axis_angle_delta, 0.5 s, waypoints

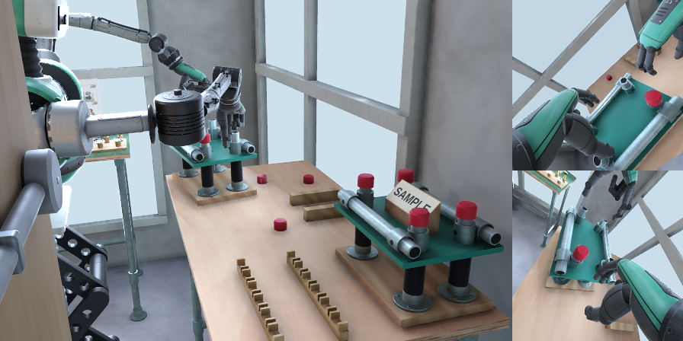R 504 137 211, -2 1 -100, 29 96 0, 53, tips 15 13 124, 24 80 125, 7 81 125, -10 40 66, -21 39 60. L 464 349 282, 0 1 -100, -99 16 0, 87, tips 15 4 124, 24 -98 125, 6 -98 125, -10 -41 66, -21 -39 59. Base. Camera 195 -1189 566, 27 91 -32, 95 -30 -3

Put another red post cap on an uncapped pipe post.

right position: 7.0 -14.7 -10.9; rotation: -0.78 -0.63 0.08 0.7; gripper: 5.3; thumb: 0.0 0.1 0.0; index: 0.0 0.0 0.0; middle: 0.0 -0.1 0.0; ring: 0.0 0.0 0.0; little: 0.0 0.0 0.0
left position: -0.1 0.0 0.0; gripper: 8.8; thumb: 0.0 0.1 0.1; index: 0.0 0.0 0.0; middle: 0.0 0.0 0.0; little: 0.0 0.0 0.0
base: 0.0 0.0 0.0
